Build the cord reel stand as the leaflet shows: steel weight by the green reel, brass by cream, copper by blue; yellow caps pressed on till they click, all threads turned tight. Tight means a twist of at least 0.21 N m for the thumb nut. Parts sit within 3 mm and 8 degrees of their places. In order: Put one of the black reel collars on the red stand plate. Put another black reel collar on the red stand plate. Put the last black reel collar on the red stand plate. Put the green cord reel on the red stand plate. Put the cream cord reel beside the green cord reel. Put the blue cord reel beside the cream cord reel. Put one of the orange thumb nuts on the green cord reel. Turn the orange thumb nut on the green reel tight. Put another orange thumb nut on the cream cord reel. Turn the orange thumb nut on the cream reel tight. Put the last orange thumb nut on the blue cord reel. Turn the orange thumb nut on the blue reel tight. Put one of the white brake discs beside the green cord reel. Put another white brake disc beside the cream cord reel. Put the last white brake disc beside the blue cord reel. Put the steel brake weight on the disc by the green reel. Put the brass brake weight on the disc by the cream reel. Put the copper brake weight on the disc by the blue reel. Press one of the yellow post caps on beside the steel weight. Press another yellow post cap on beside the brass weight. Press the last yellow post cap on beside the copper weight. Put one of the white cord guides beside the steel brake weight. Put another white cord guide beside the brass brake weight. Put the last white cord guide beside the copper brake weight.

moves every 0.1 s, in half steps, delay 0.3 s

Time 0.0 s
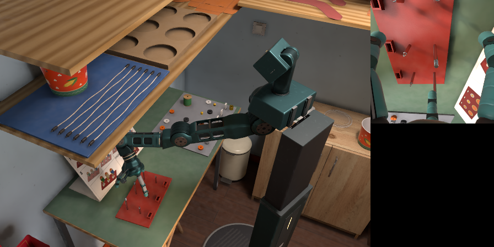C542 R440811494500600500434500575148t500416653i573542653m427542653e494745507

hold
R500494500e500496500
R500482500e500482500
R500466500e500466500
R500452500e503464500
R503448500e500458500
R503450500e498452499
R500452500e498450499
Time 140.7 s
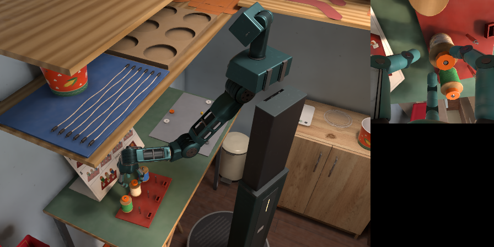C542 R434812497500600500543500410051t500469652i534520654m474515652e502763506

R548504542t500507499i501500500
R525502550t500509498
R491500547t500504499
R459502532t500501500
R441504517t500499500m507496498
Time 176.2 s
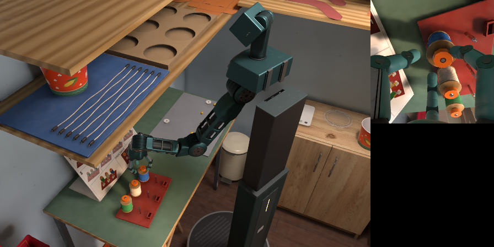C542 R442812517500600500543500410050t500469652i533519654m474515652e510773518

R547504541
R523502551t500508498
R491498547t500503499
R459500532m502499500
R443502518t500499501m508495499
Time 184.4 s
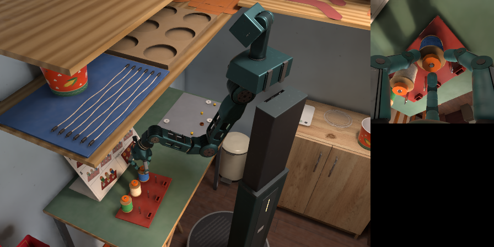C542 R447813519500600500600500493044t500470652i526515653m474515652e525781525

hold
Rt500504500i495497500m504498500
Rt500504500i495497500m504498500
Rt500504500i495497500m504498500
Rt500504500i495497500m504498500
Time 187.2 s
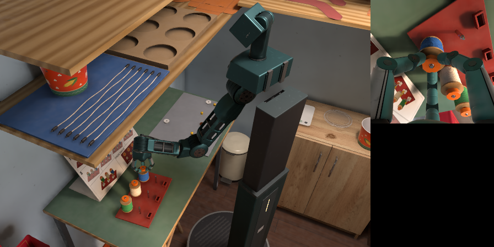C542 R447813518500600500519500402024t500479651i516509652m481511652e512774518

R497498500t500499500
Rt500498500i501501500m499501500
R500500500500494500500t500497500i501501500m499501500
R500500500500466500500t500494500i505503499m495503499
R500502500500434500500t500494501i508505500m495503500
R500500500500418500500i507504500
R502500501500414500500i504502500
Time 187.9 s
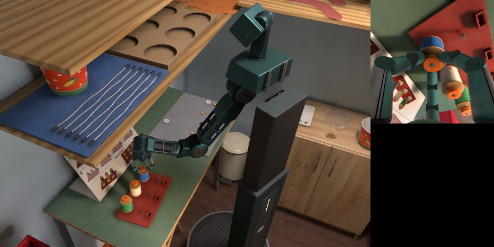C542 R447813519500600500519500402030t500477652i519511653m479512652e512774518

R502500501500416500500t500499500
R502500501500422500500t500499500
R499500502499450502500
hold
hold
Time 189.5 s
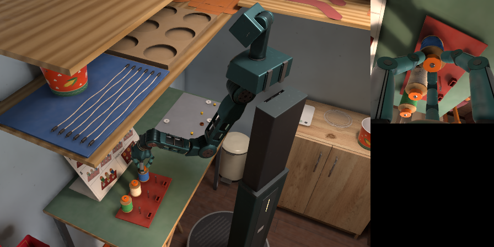C542 R447813519499600500590500457030t500478653i521512652m480512653e523780523

Rt500506498i496497498m506496498
Rt500513495i488493493m515491494
Rt500515494i484491490m518489491
hold
hold
Rt500515493i483490490m519489490
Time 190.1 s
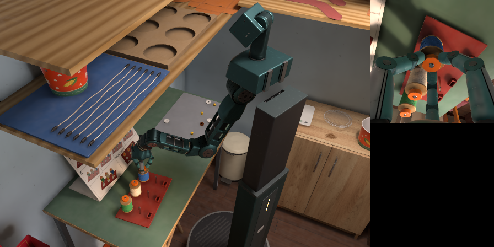C542 R447813519500600500590500457026t500478652i517510652m481511652e523780523

Rt500517492i481489488m521488488
Rt500519491i479488486m523486486
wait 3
R501498498
hold
hold
R502498497500542500500
R502498497501584498500
R500498497501602498500
R498498496500598500500
R498498496502564501500
R497498498502528501500
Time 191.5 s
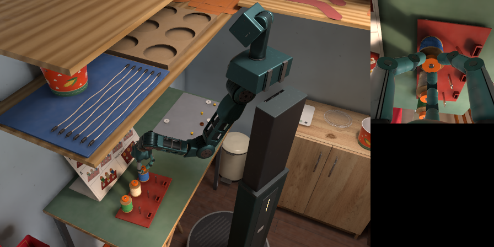C542 R447813519500600500574500433024t500480652i516509651m481511652e520779521

hold
hold
R499496502t500515493i484491491m517490491
Rt500505498i494497498m506497498
Rt500499500i501500500m499500500
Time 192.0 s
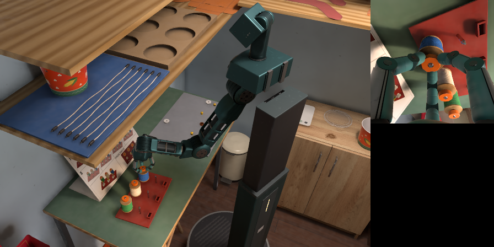C542 R447813518499600500536501407024t500478652i516509651m482510651e515775518

Rt500499500i501501500m499501500
Rt500499500i501501500m498501500
R499500502498494499500t500498499i501501499m498501499
R499502502498458499500t500495500i505503500m495503500
R502502501500418500500t500494500i507504500m494503500
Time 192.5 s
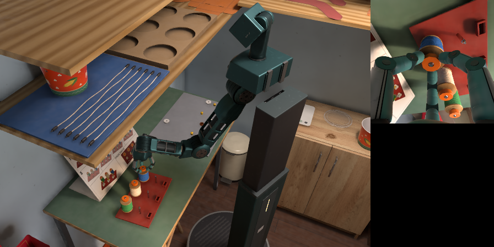C542 R447813518499600500535501406029t500476653i518511652m480511652e514775518

R502500501500400500500i507504500
R502498501500404500500i504502500
R500500500500440503500
R500500500500478503500i500500501
hold
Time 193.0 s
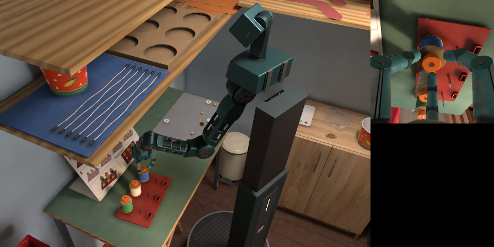C542 R447813518501600500581499441043t500470652i526515652m474515652e520779521

R500500500
hold
hold
R500500503
hold
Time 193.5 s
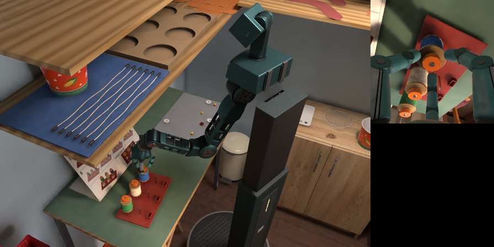C542 R447813518499600500590501457044t500470652i526515653m474515652e523780523

R500502500
hold
hold
hold
Rt500505500i495497500m503498501
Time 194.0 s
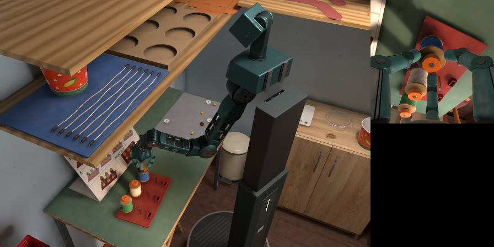C542 R447813519499600500590501457044t500470652i526515653m474515652e523780523

hold
Rt500505500i495497500m504498500
Rt500505500i495497500m505497500
Rt500505500i495497500m505497500
Rt500505500i495497500m505497500
Rt500499500i495497500m505497500
Rt500505498i494496497m506496497
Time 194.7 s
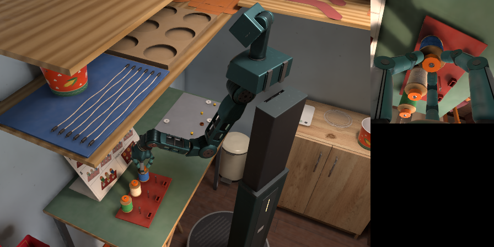C542 R447813519499600500590501457032t500476652i521512653m478513653e523780523

Rt500513494i485491491m515491492
Rt500520491i477487485m523487486
Rt500520490i476486484m524486485
Ri477486485
Rm523487486
hold
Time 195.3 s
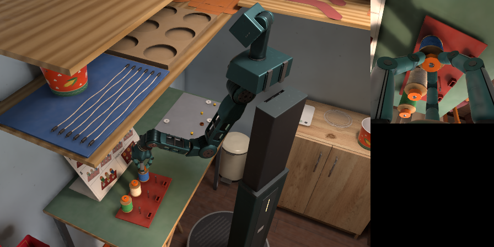C542 R447813518499600500590501457024t500479652i516510652m482510652e523780523

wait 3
R497496500
hold
hold
R499498502500542500500
R499498502500584500500
R497498500500604500500
R502498501500600500500
R501498498500564500500
hold
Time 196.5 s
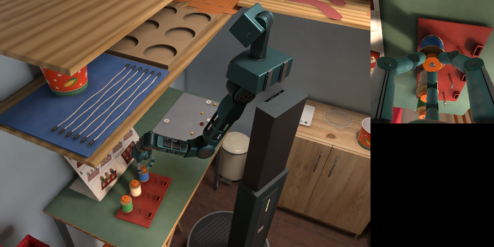C542 R447813519499600500568500426024t500480652i517510652m482510652e520779521

Rt500516492i478486486m525485485
R497498498500504500500
hold
Rt500512495i483490490m519488490
R497496498t500504498i494496497m507496497
Rt500499500i501500500m499500500
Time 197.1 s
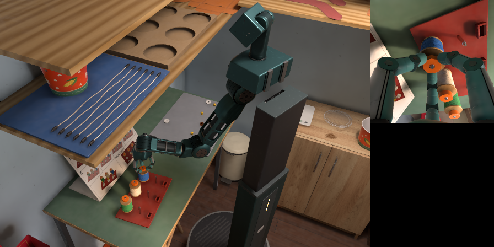C542 R447813519500600500536500407024t500481651i516509652m480512653e514775519

Rt500499500i501501500
Rt500499500i501501500m499501500
Rt500498500m498501500
Rt500495500i504502499m496502500
Rt500494500i505503499m498501500
R500498500t500498500i503502499m500500499
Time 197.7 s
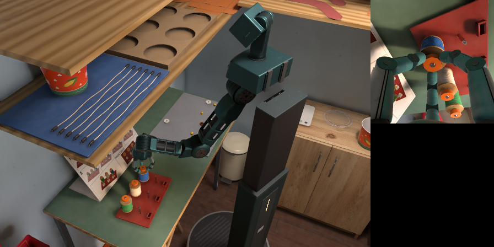C542 R447812519500600500535500406030t500479652i520511653m478513653e514775518

R502476504t500495500i505503500m497502499
R504450515m497502500
R510452547
R516468583t500498500
R523490605t500499501
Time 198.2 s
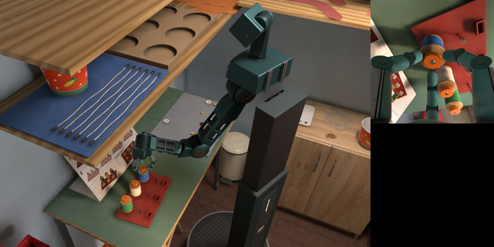C542 R447809519499600500535500406041t500472652i525515652m475514652e513775518

R524504611
R523514608
R522520607
R523524605
R522524607
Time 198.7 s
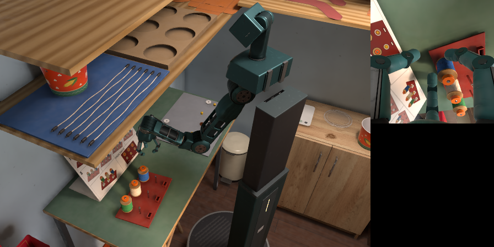C542 R452804543500600499535500406046t500469653i527516652m473515653e516777527

R522524607
R522524607
R523524605
R523524605
R520524606
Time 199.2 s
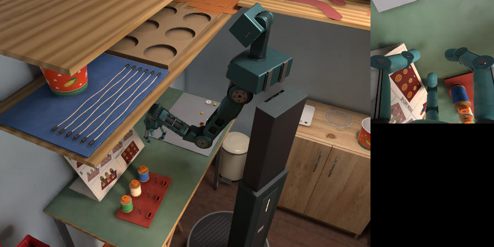C542 R458810572500600499535499406046t500469653i527516652m473515653e522779538

R520524606
R522524607
R523526605
R521526604
R521526601
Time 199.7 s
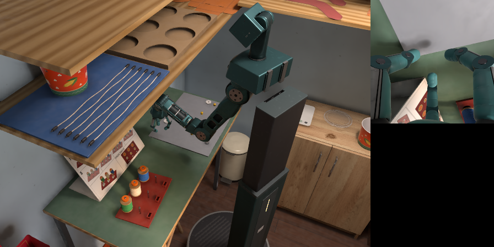C542 R463816597500600499535499406046t500469653i527516652m473515653e523778549

R517526586
R514524569
R509520546
R504516525
R502508511
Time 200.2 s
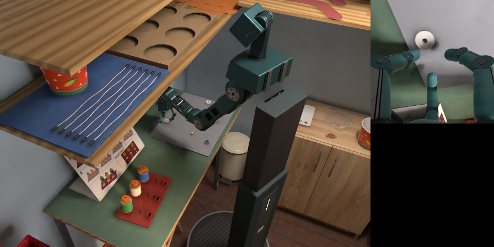C542 R469824626500600499535499406046t500469653i527516652m473515653e522773562

R500502503
hold
hold
hold
hold
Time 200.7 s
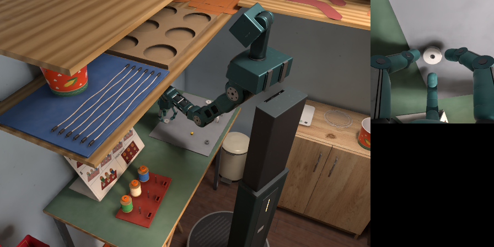C542 R470827631500600500535500406046t500469653i527516652m473515653e522770567

R500512500
R502526501
R502528501
R500520500
R500512500
hold
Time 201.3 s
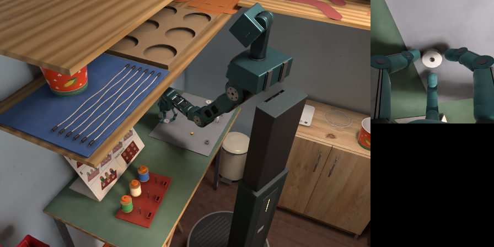C542 R470830631500600500535500406046t500469653i527516652m473515653e522771566

hold
Rt500503500i498499501m502499500
Rt500506500i496498500m504497500
hold
Rt500506500i496497500m504497500
Rt500506500i496498500m504497500
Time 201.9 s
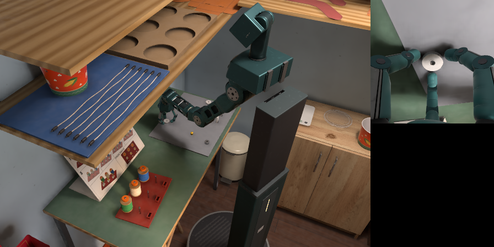C542 R470832631499600500535500406045t500470653i527516652m473515653e522770567

Rt500506500i496498500m504497500
Rt500503500i496498500m502499500
Rt500503499i497498499m503498499
Rt500506497i493496497m508496497
Rt500509496i490494496m511494495
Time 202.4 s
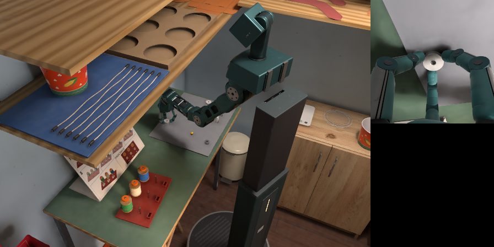C542 R470832631499600500535501406032t500478653i522513653m479512653e522770567

hold
Ri491495496
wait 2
R500492483
R500480463
R498472434500498500500
R499474408
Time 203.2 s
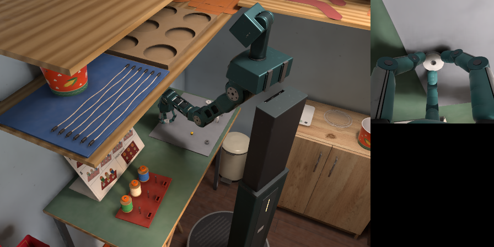C542 R470832631499600500535500406030t500479653i521512652m480512652e522770567

R500476394
R498478390500498500500
R497482387
R499484388498498499500
R499482388
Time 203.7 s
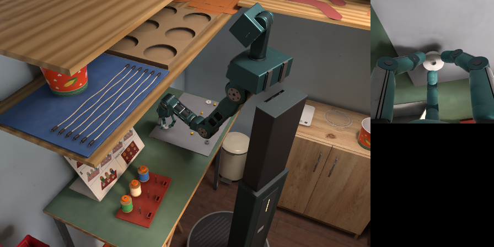C542 R470826610499600501536501407030t500479653i521512652m480512652e527778554

R496482389498498499500
R496482389
R495482388498498499500
R495482388
R492482388498498499500
